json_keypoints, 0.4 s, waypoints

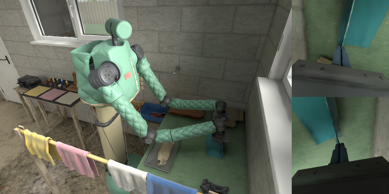R 866 -13 914, 21 0 -98, 98 0 21, 2. L 863 241 915, 21 0 -98, -98 0 -21, 2. Base. Camera 758 -1065 1974, -35 77 -53, 92 38 -6
{"right": {"points": [840.6, -12.8, 1031.7, 855.1, -13.0, 912.1, 876.6, -13.0, 916.7]}, "left": {"points": [837.9, 241.6, 1031.8, 852.3, 241.3, 912.2, 874.0, 241.3, 916.9]}, "base": [0.0, 0.0, 0.000]}

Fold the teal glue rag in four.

{"right": {"points": [810.6, -13.0, 1022.1, 831.7, -13.1, 903.3, 854.7, -13.2, 909.8]}, "left": {"points": [808.8, 241.9, 1021.5, 829.6, 241.9, 902.7, 852.7, 241.9, 909.2]}}
